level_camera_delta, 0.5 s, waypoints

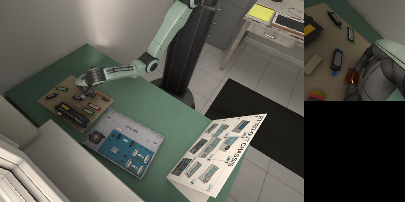R -321 829 607, 2 100 7, -83 -2 56, 17, tips 22 30 129, 23 81 131, 8 53 85, -13 49 75. Base. Camera 836, 6 82 56, 100 -7 0

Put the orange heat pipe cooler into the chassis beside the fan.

R500471500500500500486t500508497i501491497m500500497r500501498 B500500500
